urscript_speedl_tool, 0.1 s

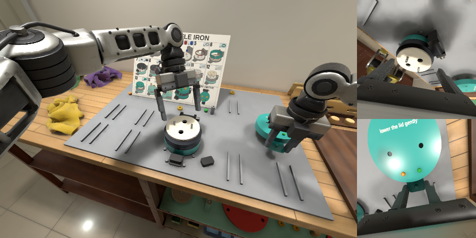R 299 343 262, 0 100 0, 92 0 -38, 41. L 10 281 347, 17 89 -43, 90 4 44, 110. Base. Head 1 42. Camera 404, 0 67 74, 100 0 0

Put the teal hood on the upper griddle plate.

speedl(in_tool([-0.059, -0.124, -0.146, 0.00, 0.00, -0.05]), a=5) # right
rq_move(252) # right
speedl(in_tool([0.075, 0.056, -0.050, -0.30, 0.29, -1.28]), a=5) # left
rq_move(0) # left
set_base([0.000, 0.000, 0.00])
set_head([0.00, 0.00])
